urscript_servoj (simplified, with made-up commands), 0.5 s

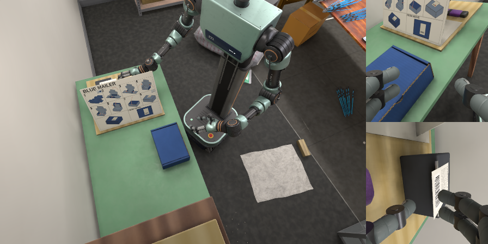R joints -16 24 87 -55 -25 89, 498 -485 851, 82 -43 -37, 33 -18 93, 27, tips 0 -23 145, 12 21 146, -12 22 147. L joints -10 16 110 69 -75 5, 422 113 946, 27 -81 -53, -96 -16 -23, 67, tips 0 43 146, 12 -41 146, -12 -41 147. Torso joints 810. Base. Camera 857 394 2038, -32 -28 -90, -69 73 2
right: servoj([-0.2856, 0.4104, 1.5176, -0.9631, -0.4299, 1.5466])
right: rq_move(201)
right: set_thumb([0.000, -0.023, 0.145])
right: set_index([0.012, 0.021, 0.146])
right: set_middle([-0.012, 0.022, 0.147])
left: servoj([-0.1822, 0.2706, 1.9221, 1.2025, -1.3142, 0.0842])
left: rq_move(120)
left: set_thumb([0.000, 0.043, 0.146])
left: set_index([0.012, -0.041, 0.146])
left: set_middle([-0.012, -0.041, 0.147])
set_torso([0.810])
set_base([0.000, 0.000, 0.0000])

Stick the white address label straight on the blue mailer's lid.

right: servoj([-0.2504, 0.4148, 1.4843, -0.9425, -0.4175, 1.5275])
right: set_thumb([0.000, -0.022, 0.145])
right: set_middle([-0.012, 0.021, 0.147])
left: servoj([-0.1811, 0.2697, 1.9209, 1.2016, -1.3150, 0.0842])
left: rq_move(121)
left: set_thumb([0.000, 0.043, 0.145])
set_base([0.000, 0.000, -0.0002])
